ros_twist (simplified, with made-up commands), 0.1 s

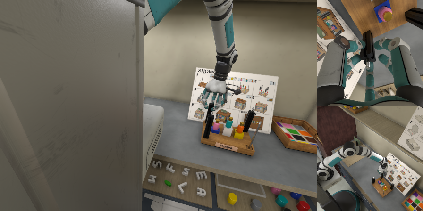R 599 -277 142, 1 6 -100, -9 99 6, 41, tips 0 -29 147, 27 -9 147, 17 23 146, -17 23 146, -28 -9 147. Base. Camera -141 -163 486, 87 20 -46, 25 -97 6

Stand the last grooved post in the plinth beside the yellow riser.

twist: {linear: {x: 0.002, y: 0.002, z: 0.035}, angular: {x: 0.00, y: 0.00, z: 0.00}}
gripper: {position: 0.041}
thumb: {thumb_x: 0.000, thumb_y: 0.000, thumb_z: 0.000}
index: {index_x: 0.000, index_y: 0.000, index_z: 0.000}
middle: {middle_x: 0.000, middle_y: 0.000, middle_z: 0.000}
ring: {ring_x: 0.000, ring_y: 0.000, ring_z: 0.000}
little: {little_x: 0.000, little_y: 0.000, little_z: 0.000}
cmd_vel: {linear: {x: 0.000, y: 0.000}, angular: {z: 0.00}}
